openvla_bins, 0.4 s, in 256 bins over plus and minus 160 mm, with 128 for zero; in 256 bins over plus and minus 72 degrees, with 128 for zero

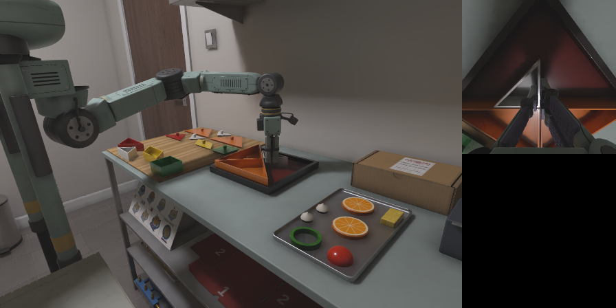R 139 12 920, 6 94 32, -3 33 -94, 3. Base. Camera 369, -6 -94 -33

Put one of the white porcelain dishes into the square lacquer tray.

128 129 128 128 128 129 34 128 128 128
